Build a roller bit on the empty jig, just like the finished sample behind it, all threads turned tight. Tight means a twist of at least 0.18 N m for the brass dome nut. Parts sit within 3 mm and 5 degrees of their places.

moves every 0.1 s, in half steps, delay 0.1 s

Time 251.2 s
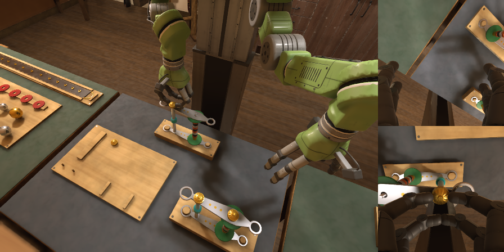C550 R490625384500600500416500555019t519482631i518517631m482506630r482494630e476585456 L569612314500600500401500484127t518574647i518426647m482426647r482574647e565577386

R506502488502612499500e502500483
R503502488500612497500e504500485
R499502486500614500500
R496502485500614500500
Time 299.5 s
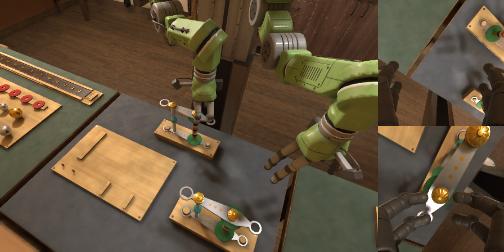C550 R511624371500600500484500599033t519475631i518524630m482523630r482476630e482578441 L569612314500600500401500484127t518574647i518426647m482426647r482574647e565577387

R488498517500388500500e492508513 Le500498500
R485498514500388500500e494502512
R484500512500386500500e494500509
R483500508500386500500e495502506
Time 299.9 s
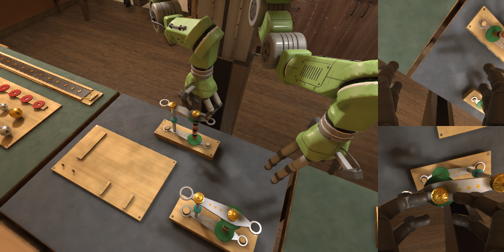C550 R509624374500600500415500553033t519475631i518524630m482523630r482476630e481579444 L569612314500600500401500484127t518574647i518426647m482426647r482574647e565576387

R482500503500388500500e495502504
R483502500500388500500e497496502
R483504498500394500500t500503500i500497500m500498500r500503500e498498501
R490504500498434501500t500505500i500495500m500495500r500505500e499502498
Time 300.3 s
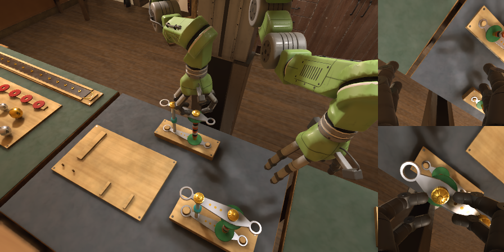C550 R505624374500600500404500472033t519475631i518524630m482523630r482476630e480579445 L569612314500600500401500484127t518574647i518426647m482426647r482574647e565576387

R496500501498476501500e500502500
Rt500503500i500495500m500495500r500505500
R500500503t500503500i500495500m500495500r500505500
R500500503t499498500i500495500m500495500r500505500
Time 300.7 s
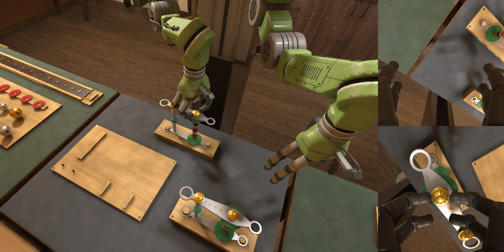C550 R504625374500600500417500445024t519480631i518519630m482519630r482481630e480579445 L569612314500600500401500484127t518574647i518426647m482426647r482574647e565576387

Ri500501500m500495500r500505500
Rm500495500r500505500
Rt500499500i500501500m500495500r500505500
Rm500495500r500505500
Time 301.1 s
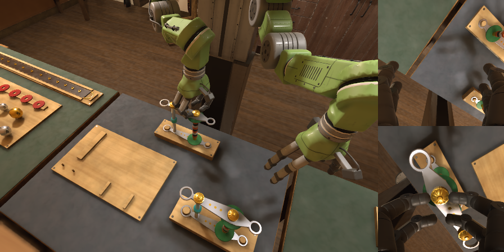C550 R504625374500600500417500445025t518478631i518519631m482513630r482487630e480579445 L569612314500600500401500484127t518574647i518426647m482426647r482574647e565576387

Rm500495500r500505500
Rm500495500r500505500
Rm500495500r500505500
Rt500505498i500496498m500498498r500502498
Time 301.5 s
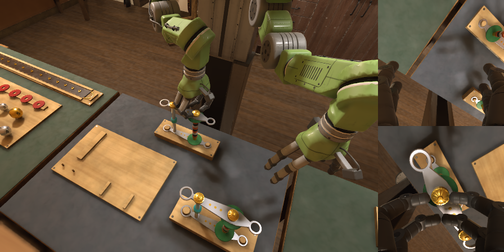C550 R504625374500600500417500445026t518478631i518519631m482508630r482492631e480579445 L569612314500600500401500484127t518574647i518426647m482426647r482574647e565576387

Rt500508498i500493497m500495496r500505496
Rt500509497i500490495m500493494r500507494
R501500504500508500500t500505498i500494497m500496497r500504497
R506500505500546500500t500503499i500495498m500498499r500502499
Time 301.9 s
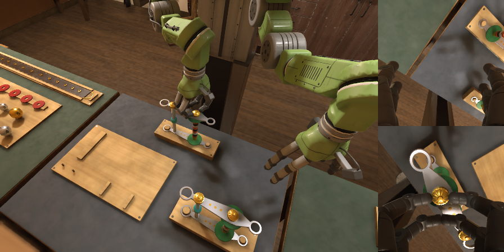C550 R504625374500600500416500446020t518482630i518518630m482506629r482494629e480579445 L569612314500600500401500484127t518574647i518426647m482426647r482574647e565576387

R512500506500588500500
R516500505500608500500r500503498
R515502504500614500500
R514502499500614500500
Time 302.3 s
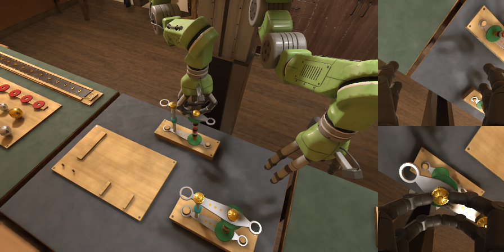C550 R506625375499600500400499496020t518482630i518518630m482506629r482494629e480582444 L569612314500600500401500484127t518574647i518426647m482426647r482574647e565576387

R515502496500614500500e508506487
R512502493499614498500e506498488
R510502490499614498500e506500485
R506502488502612499500e507500482
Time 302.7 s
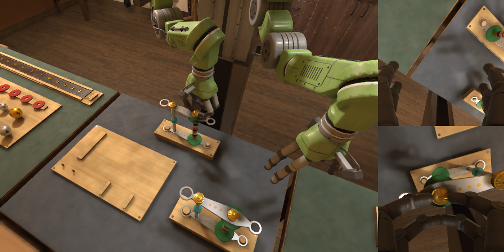C550 R510625373499600499432500573020t518482630i518517630m482506629r482494629e482584442 L569612314500600500401500484127t518574647i518426647m482426647r482574647e565576387

R505502486502612499500e507502482
R499502486500614500500
R496502485499614498500e503502488
R492502486499614498500e500496490
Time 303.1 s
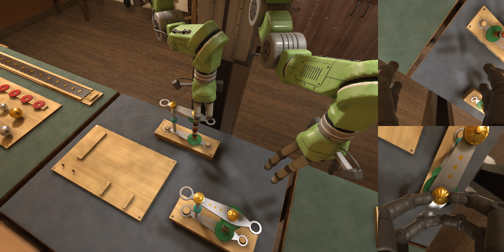C550 R511625370499600500509500600020t518482630i518518630m482506629r482494629e483585438 L569612314500600500401500484127t518574647i518426647m482426647r482574647e565576387

R490502490500612500500e500500490
R486502491500612500500e498504491
R482502493499614498500e496502495
R482502496499614498500e496502498
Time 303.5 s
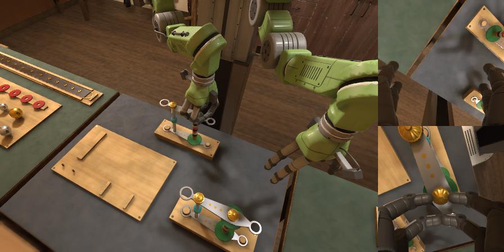C550 R509625366500600500587500550020t518482630i518518630m482506629r482494629e483584436 L569612314500600500401500484127t518574647i518426647m482426647r482574647e565576387

R480502500500612500500e496502501
R481502504500612500500e495502504
R480502507500612500500e493502508
R483502510500612500500e494502512
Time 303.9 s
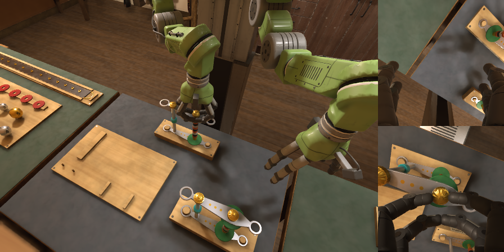C550 R506625366500600500598500478020t518482630i518518630m482506629r482494629e483584436 L569612314500600500401500484127t518574647i518426647m482426647r482574647e565576387

R485502514500614500500e492502513
R488502517500614500500e494504515
R489502518500614500500e495504516
R493500520498614501500e496504518
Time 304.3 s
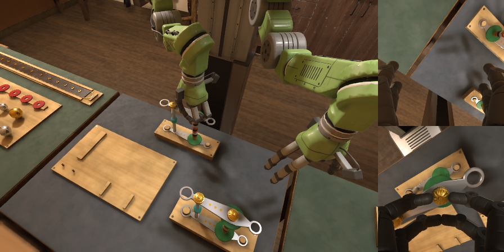C550 R503625368500600500548500412020t518482630i518518630m482506629r482494629e481584438 L569612314500600500401500484127t518574647i518426647m482426647r482574647e565576387

R497500520498612501500e496508515
R500502520500612500500
R504502519500604500500
R502502513500566500500
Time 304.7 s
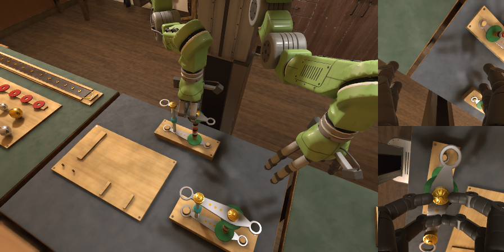C550 R502625372500600500466500406020t518482630i518518630m482506629r482494629e480586442 L569612314500600500401500484127t518574647i518426647m482426647r482574647e565576387

R500502507500524500500
hold
hold
Rt500502499i500496499r500502499
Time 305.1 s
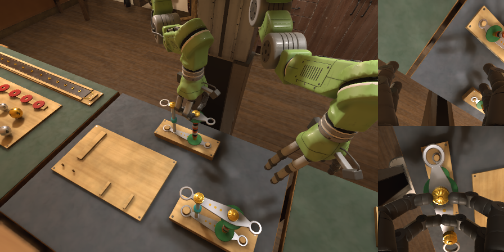C550 R503625373500600500440500420020t518482630i518518630m482507630r482493630e480588442 L569612314500600500401500484127t518574647i518426647m482426647r482574647e565576387

Rt500501500i500499500m500499500r500501500
Rt500499500i500501500m500501500r500499500
Rt500498500r500499500
Rt500497500i500502500m500502500r500498500
Rt500497500i500503500m500503500r500497500
Rt500495500i500507500m500508500r500492500
Rt500494501i500509501m500515501r500485501
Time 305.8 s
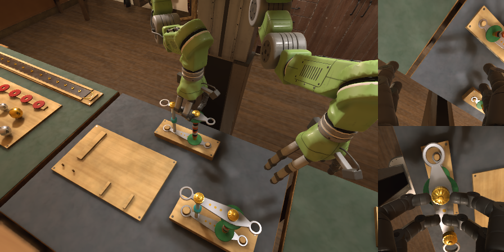C550 R503625373500600500440500420025t518479630i518520630m482509630r482491630e480589442 L569612314500600500401500484127t518574647i518426647m482426647r482574647e565576387

Rt500497501i500506501
Rt500500501i500501501
Ri500498500m500504500
R498498501i500497500
